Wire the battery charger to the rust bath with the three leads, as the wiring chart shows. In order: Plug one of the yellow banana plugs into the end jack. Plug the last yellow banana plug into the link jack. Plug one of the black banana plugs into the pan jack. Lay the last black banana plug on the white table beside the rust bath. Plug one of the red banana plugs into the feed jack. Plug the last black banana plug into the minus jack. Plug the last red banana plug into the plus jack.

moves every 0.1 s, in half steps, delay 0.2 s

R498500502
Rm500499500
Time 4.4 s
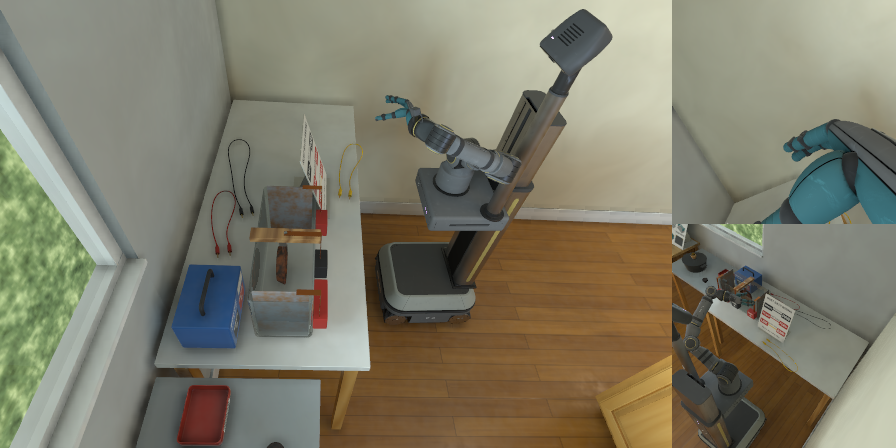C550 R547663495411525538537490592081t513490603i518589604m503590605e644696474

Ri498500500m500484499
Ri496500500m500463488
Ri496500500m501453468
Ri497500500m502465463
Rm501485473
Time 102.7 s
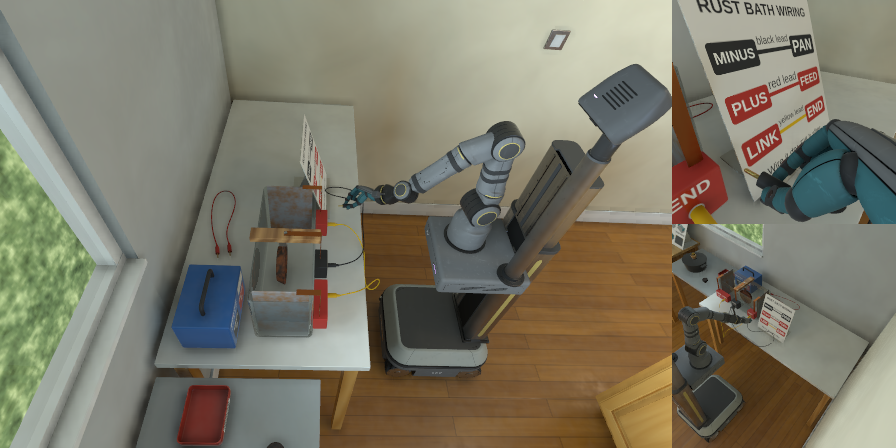C550 R528745462434571476466500594002t513531604i513552605m505538552e629663454

B501568500
B501563500
B501558500
B500553500
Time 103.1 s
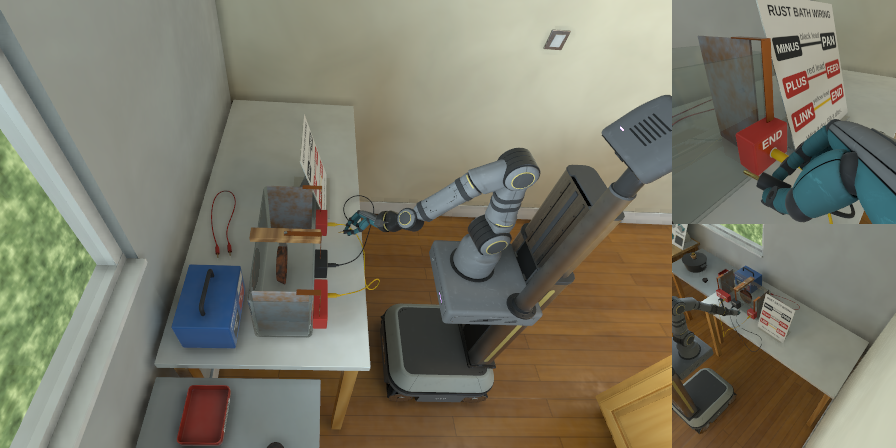C550 R528745435434571476466500594001t512531604i513552605m505538552e628663427

B500548500
B500542500
B501535500
B500529500
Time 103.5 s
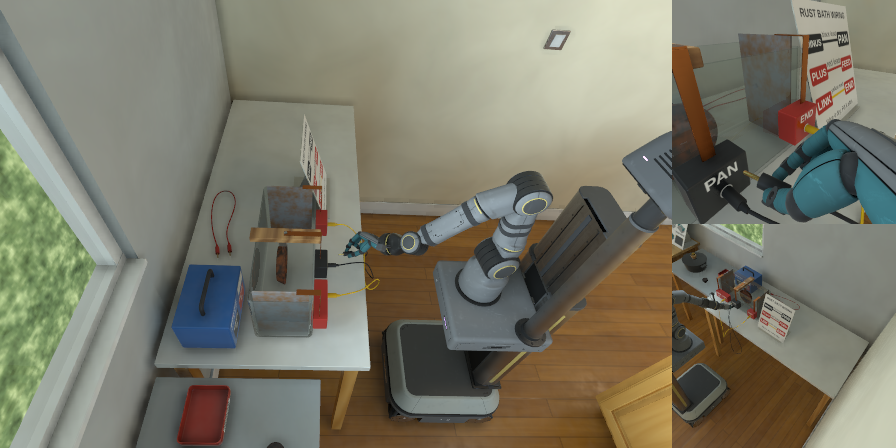C550 R528745418434571476466500594001t512531604i513552605m505538552e628663407

B500522500
B500515500
hold
hold
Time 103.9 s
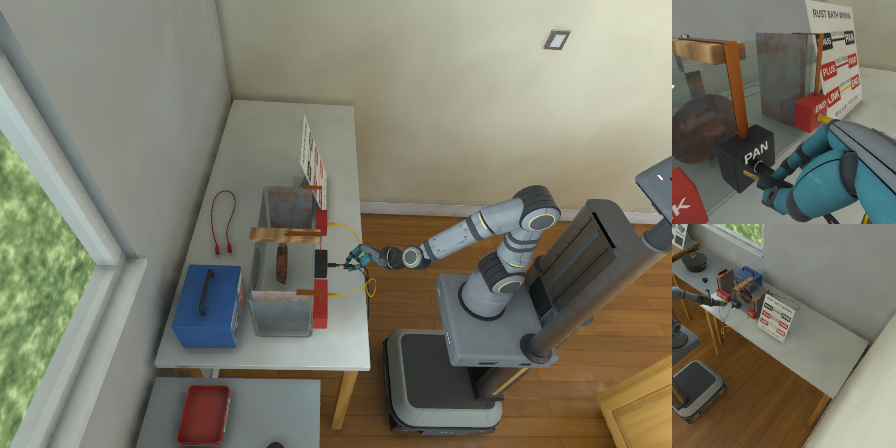C550 R528745409433571476466500594001t512531604i513552605m505538552e628663397

hold
hold
Rt503512496
hold
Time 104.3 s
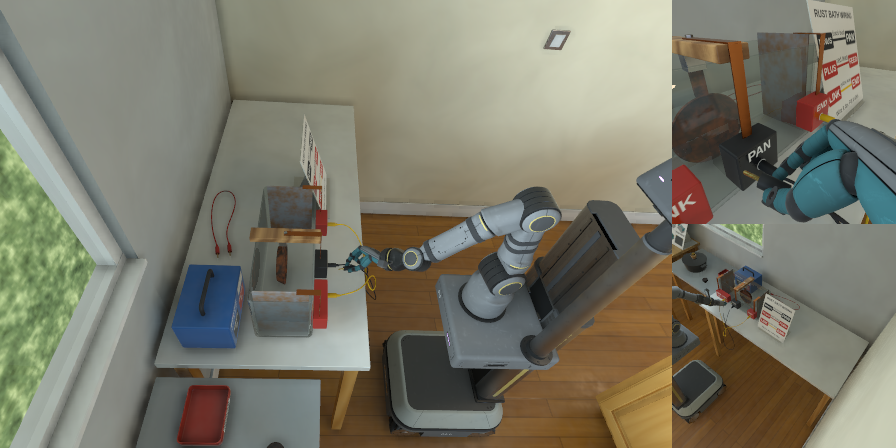C550 R527745409434571476466500594001t512531604i513552605m505538552e628663397

hold
hold
hold
hold
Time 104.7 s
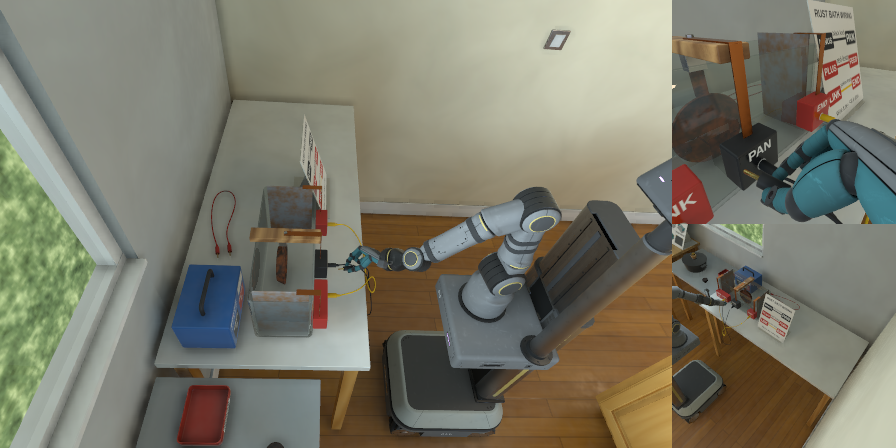C550 R527745409434571476466500594002t513531604i513552605m505538552e628663397

hold
hold
hold
hold
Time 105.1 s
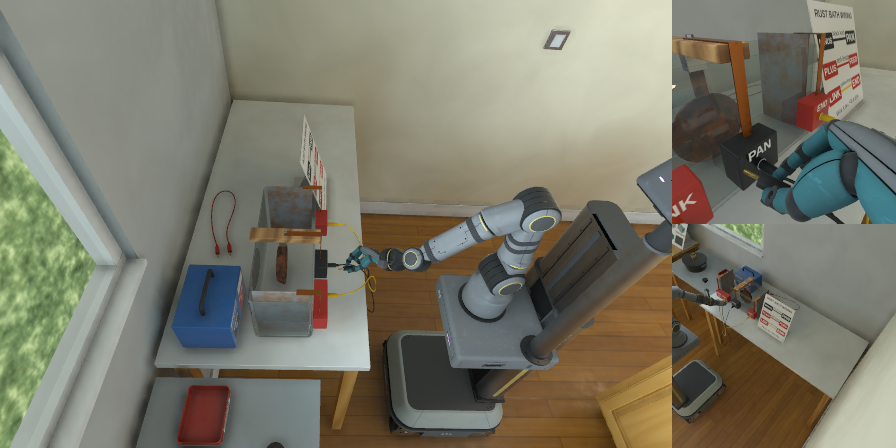C550 R527745409434571476466500594002t513531604i513552605m505538552e628663397

hold
hold
hold
hold
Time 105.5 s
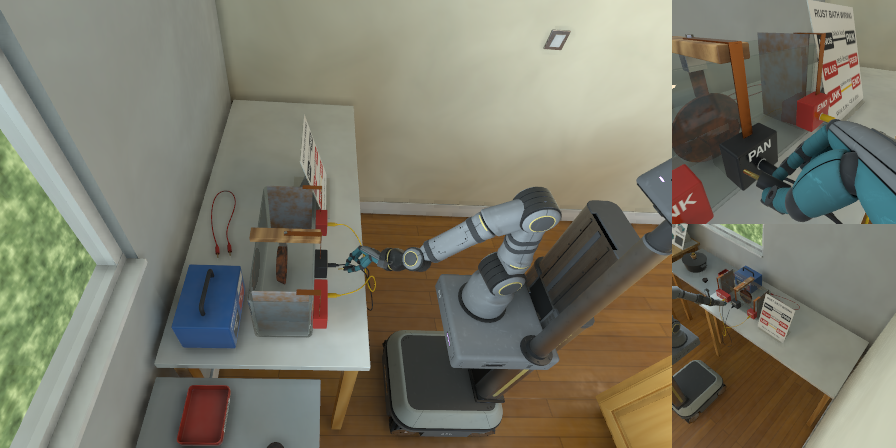C550 R527745409434571476466500594002t513531604i513552605m505538552e628663397

hold
hold
hold
hold
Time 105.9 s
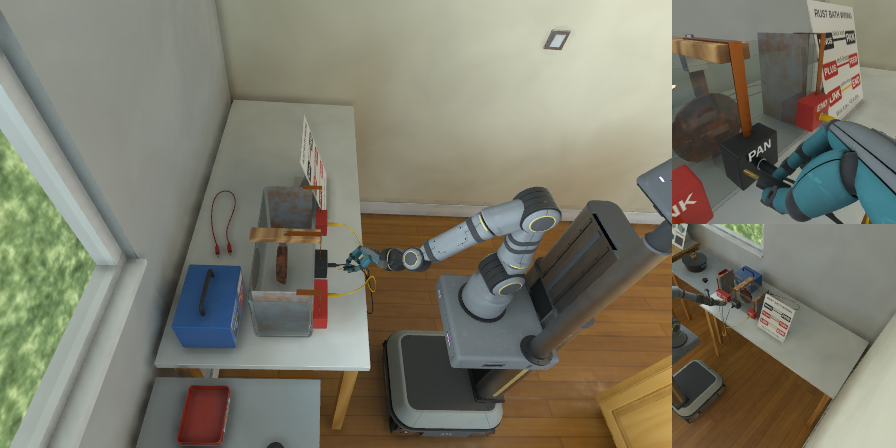C550 R527745409434571476466500594002t513531604i513552605m505538552e628663397

hold
hold
hold
hold
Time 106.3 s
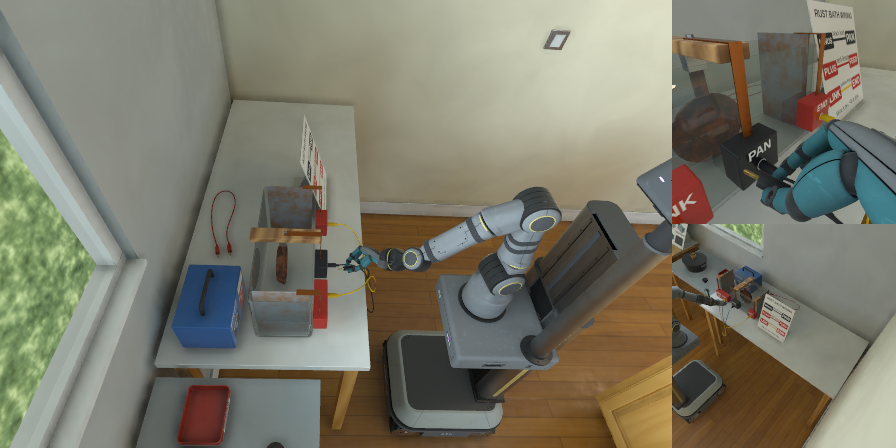C550 R527745409434571476466500594002t513531604i513552605m505538552e628663397

R499500480500502500500
R498500456500506498500
R496500422500510498500
R495500398500516496500
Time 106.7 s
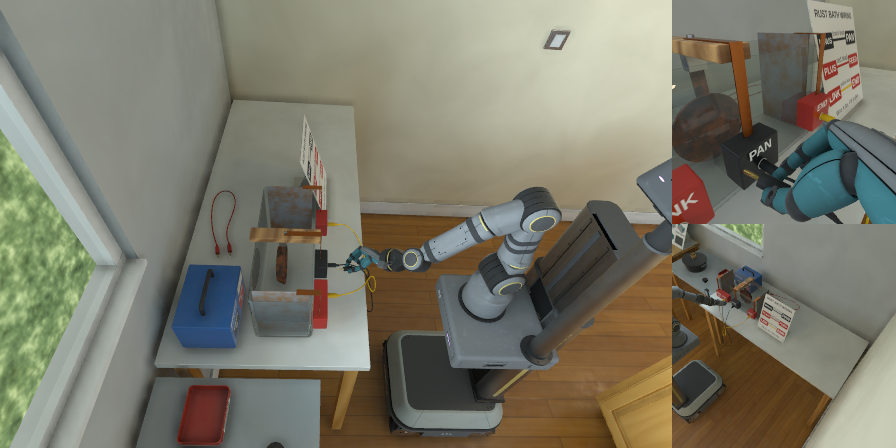C550 R527745405433571477468500595002t513531604i513552605m505538552e628663397

R494506378500518496500
R491514367500520494500
R485524363500522494500t502513495i502487495
R477534365500524492500t502512496i502488496
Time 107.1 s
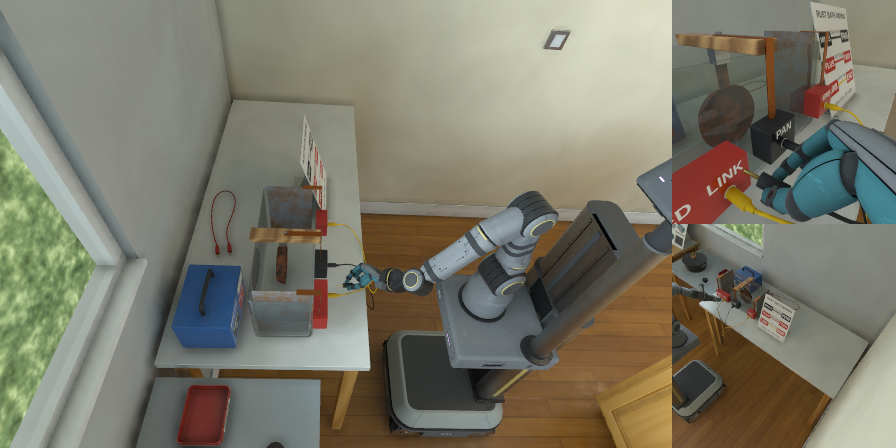C550 R526746386433572485478500597002t513531604i513552605m505538552e622664392

R471546370500524492500t503515495i503486495
R462556378500524492500t503517493i503483493
R446562389500524494500t503520492i503480492
R429564404500526494500t503522490i503478490
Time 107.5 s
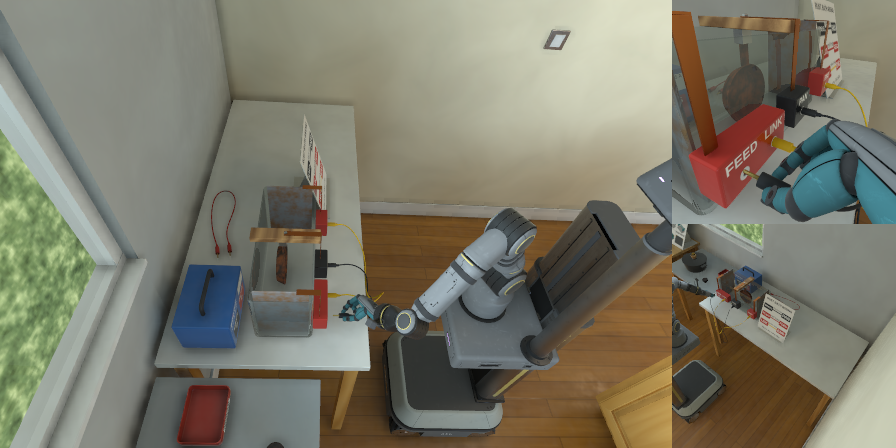C550 R523753367434575493490500599001t513531604i514552605m505538552e607670381

R407562433500524494500t504524489i505476489
R392560460498522494500t504525488i504475488
R393556486498516494500i504475488
R404554501498512496500
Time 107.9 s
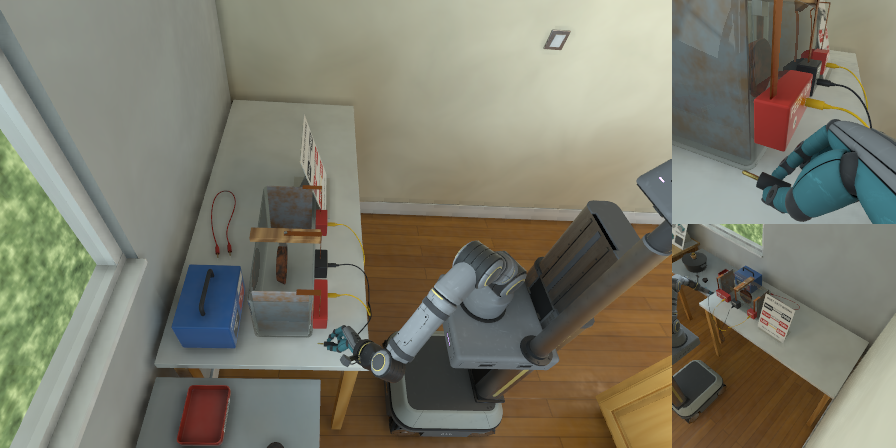C550 R510763354438578503504500600000t513532604i513551605m505538552e590687369

R432548506
R456538508
R478524507
Rt504522490i504478490
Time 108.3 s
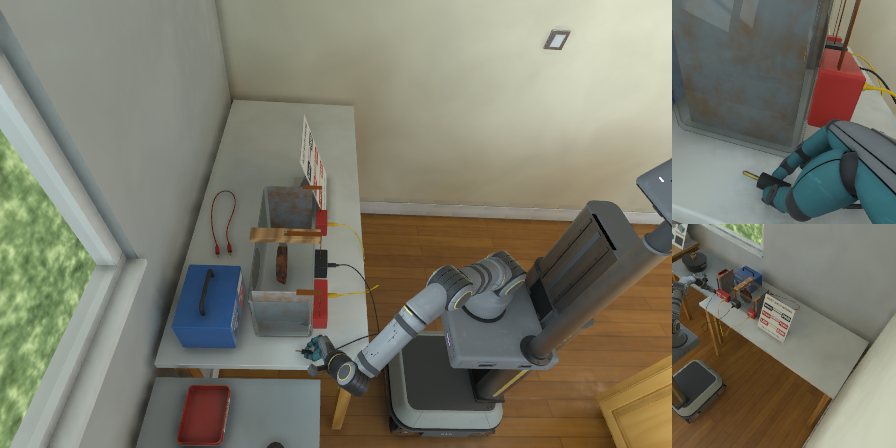C550 R497772353440580506510500599000t513532604i513551605m505538552e581703366

Rt503514495i502485495
Rt503512496i502487496
Rt503515494i503484494
Rt503518493i503481493
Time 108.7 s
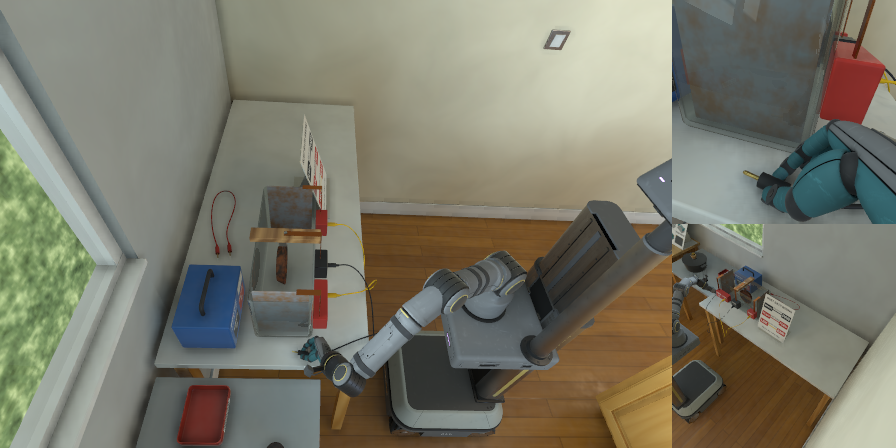C550 R496773353439579506510500600001t513531604i513552605m505538552e581704366

Rt503520492i504479491
Rt504522490i505477490
Rt504523489i505476489
Rt504524488i505475488
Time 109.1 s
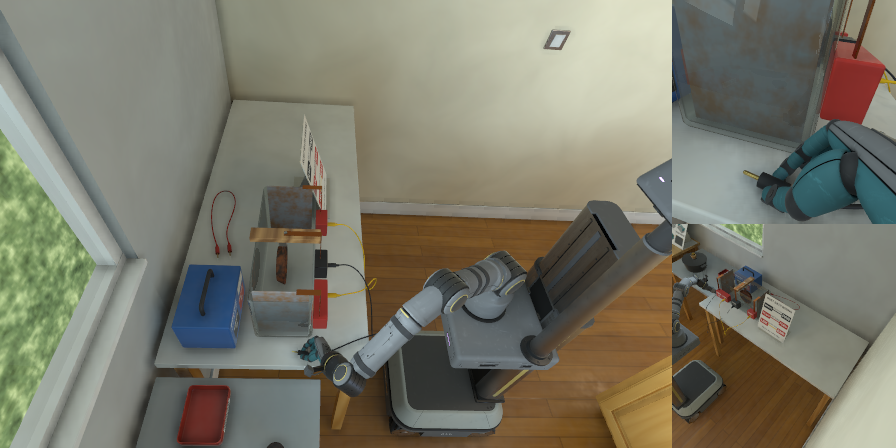C550 R496773353439579506510500600001t513532604i513552605m505538552e581704366

hold
Ri505474488
hold
hold
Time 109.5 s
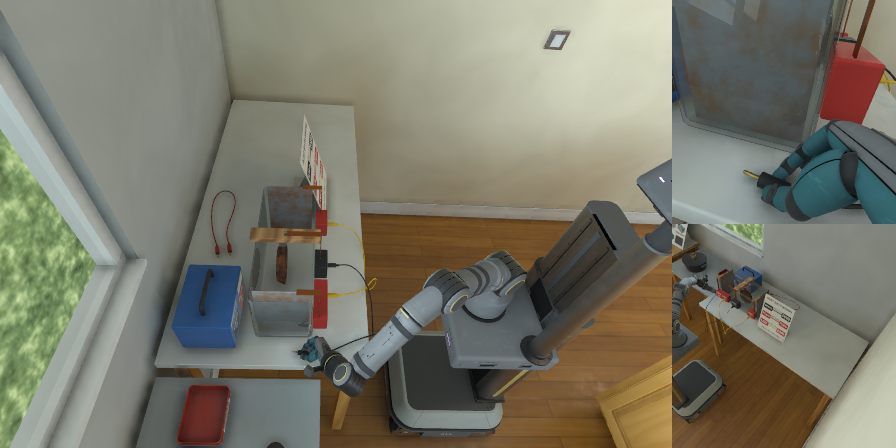C550 R496773353439579506510500600000t514532604i513552605m505538552e581704366

hold
hold
hold
hold
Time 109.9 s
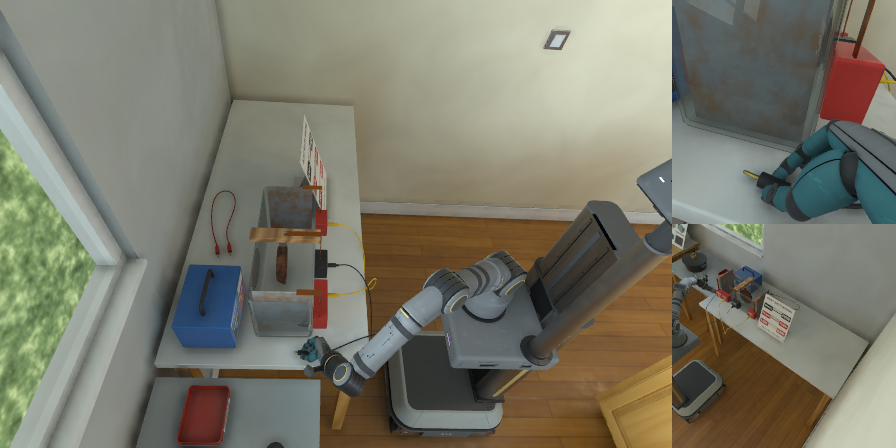C550 R496773353439579506510500600000t514532604i513552605m505538552e581704366

Rt503519492i504479491
Rt501508497i501491497
Rt500499500i500501500
Rt500499500i500501500
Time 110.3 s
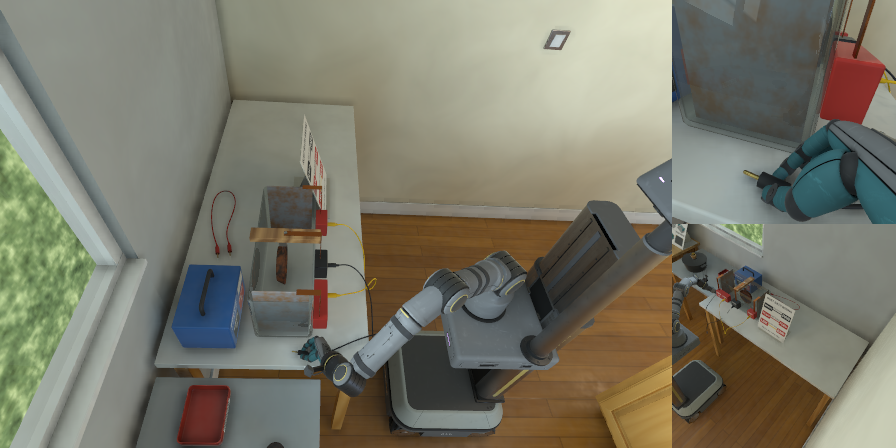C550 R496773353439579506510500600001t513532604i513552605m505538552e581704366

Rt500499500i500502500
Rt500498500i500502500
Rt500495500i500505500m500500501
Rt500493500m500499504
